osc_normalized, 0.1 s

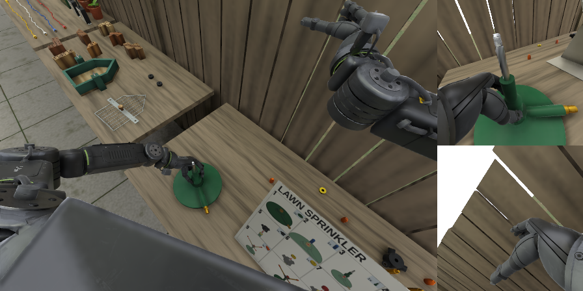R 566 -32 601, 68 73 1, 73 -68 5, 81, tips 13 -10 103, 18 89 104, 3 90 105, -11 90 102, -24 88 86. L 394 211 68, -27 -44 -86, -85 52 0, 31, tips 14 -16 104, 20 -59 105, 6 -60 105, -8 -35 48, -18 -34 43. Base. Camera 119 24 770, 52 18 -83, 33 -94 0

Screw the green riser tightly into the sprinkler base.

[0.003, 0.000, -0.001, 0.000, 0.000, 0.000, -1.00, 0.000, 0.000, 0.000, 0.000, 0.000, 0.000, 0.000, 0.000, 0.000, 0.000, 0.000, 0.000, 0.000, 0.000, 0.000, 0.004, -0.006, -0.002, 0.004, 0.000, -0.328, 0.61, 0.000, 0.000, 0.000, 0.000, 0.000, 0.000, 0.000, 0.000, 0.000, 0.001, -0.005, -0.009, -0.002, -0.006, -0.006, 0.000, 0.000, 0.000]
